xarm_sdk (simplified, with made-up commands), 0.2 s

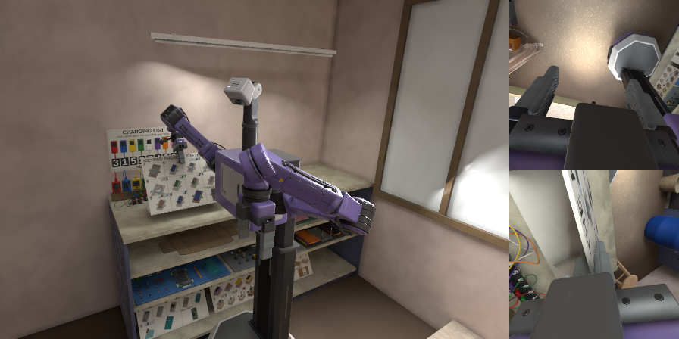R 147 -558 269, 0 51 -86, 0 86 51, 7. L 308 462 349, 0 0 -100, 0 -100 0, 94. Base. Camera 670 1021 753, -51 -80 -30, -85 53 4
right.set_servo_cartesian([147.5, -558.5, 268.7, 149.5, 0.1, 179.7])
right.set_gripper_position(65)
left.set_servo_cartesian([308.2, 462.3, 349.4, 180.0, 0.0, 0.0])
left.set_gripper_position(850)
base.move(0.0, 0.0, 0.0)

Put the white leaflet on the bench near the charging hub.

right.set_servo_cartesian([144.2, -558.9, 244.0, 149.2, 0.1, 179.6])
right.set_gripper_position(2)
left.set_servo_cartesian([308.0, 462.8, 349.2, 180.0, 0.0, 0.0])
